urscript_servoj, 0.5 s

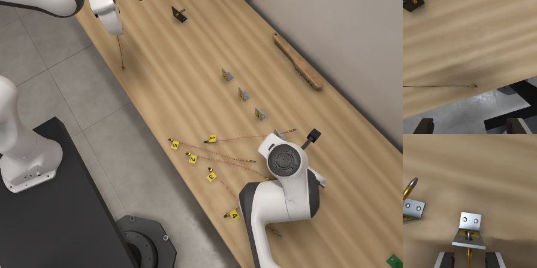R joints -48 79 79 104 -101 60 -132, 733 -186 48, 39 8 -92, 22 -97 1, 34. L joints 61 -30 -71 135 -30 56 -190, 533 468 211, 7 -6 -100, -33 -94 3, 80. Camera 402 -320 954, 16 37 -91, 83 -55 -8
servoj([-0.8338, 1.3867, 1.3710, 1.8209, -1.7552, 1.0500, -2.2960]) # right
rq_move(147) # right
servoj([1.0698, -0.5306, -1.2427, 2.3512, -0.5297, 0.9831, -3.3137]) # left
rq_move(0) # left

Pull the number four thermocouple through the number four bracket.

servoj([-0.9420, 1.4174, 1.3118, 1.9662, -2.2520, 0.8139, -1.9942]) # right
